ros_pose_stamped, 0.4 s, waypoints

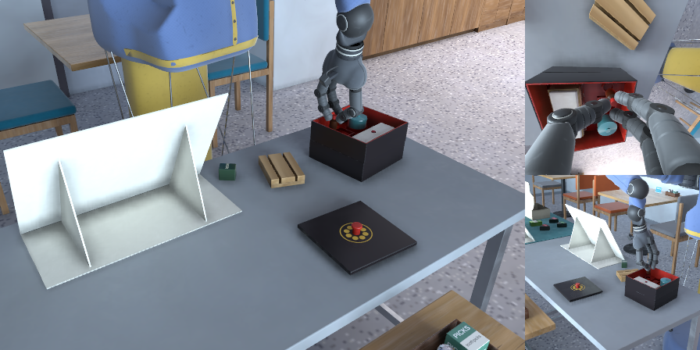R 664 -47 130, -23 18 -95, -97 2 24, 1, tips 0 -14 176, 15 13 178, -15 6 176. Camera 1362 -987 653, -61 60 -52, 70 72 0
pose: {position: {x: 0.6643, y: -0.0469, z: 0.1302}, orientation: {x: 0.685, y: -0.712, z: -0.150, w: 0.021}}
gripper: {position: 0.0006}
thumb: {thumb_x: 0.0000, thumb_y: -0.0136, thumb_z: 0.1759}
index: {index_x: 0.0152, index_y: 0.0125, index_z: 0.1785}
middle: {middle_x: -0.0152, middle_y: 0.0064, middle_z: 0.1764}

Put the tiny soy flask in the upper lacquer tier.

pose: {position: {x: 0.6637, y: -0.0471, z: 0.1109}, orientation: {x: 0.685, y: -0.714, z: -0.144, w: 0.023}}
gripper: {position: 0.0003}
thumb: {thumb_x: 0.0000, thumb_y: -0.0093, thumb_z: 0.1742}
index: {index_x: 0.0152, index_y: 0.0075, index_z: 0.1767}
middle: {middle_x: -0.0152, middle_y: 0.0061, middle_z: 0.1763}
